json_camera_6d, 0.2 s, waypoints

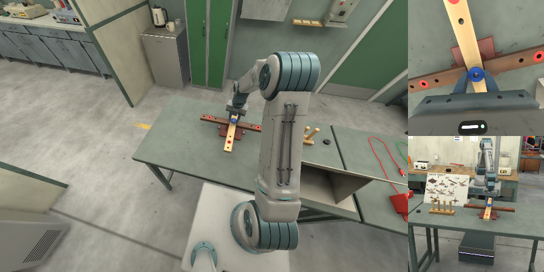R 181 -99 828, 0 58 82, 90 36 -25, 37. Base. Camera 728, 0 -57 -82
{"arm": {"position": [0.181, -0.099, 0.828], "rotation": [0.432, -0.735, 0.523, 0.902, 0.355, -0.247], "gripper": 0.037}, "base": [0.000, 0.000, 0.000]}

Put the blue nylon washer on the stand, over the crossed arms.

{"arm": {"position": [0.182, -0.096, 0.832], "rotation": [0.432, -0.735, 0.523, 0.902, 0.355, -0.247], "gripper": 0.027}, "base": [0.000, 0.000, 0.000]}
